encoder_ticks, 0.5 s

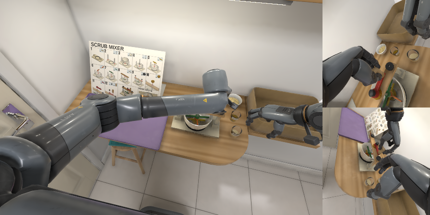R joints 5 79 -19 120 86 -49 -23, 490 -292 194, 0 0 -100, 62 79 0, 62, tips 16 7 124, 27 86 125, 6 86 124, -13 40 67. L joints 57 14 -67 81 29 -63 45, 595 -138 177, 4 6 -100, -83 55 0, 14, tips 17 -33 123, 25 -63 124, 6 -64 125, -14 -43 56. Torso joints 809. Base. Head 11 53. Camera 123 14 716, 59 12 -80, 20 -98 0
2105,2943,1829,3415,3029,1495,1792,62,16,7,124,27,86,125,6,86,124,-13,40,67,2692,2212,1281,2974,2378,1326,2557,14,17,-33,123,25,-63,124,6,-64,125,-14,-43,56,809,0,0,2048,2178,2648

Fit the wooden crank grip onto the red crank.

2105,2943,1830,3416,3029,1496,1792,62,17,8,123,27,86,125,6,86,124,-13,40,67,2695,2215,1286,2982,2381,1317,2556,0,21,-64,109,24,-48,119,6,-46,117,-14,-43,56,809,0,0,2048,2177,2647
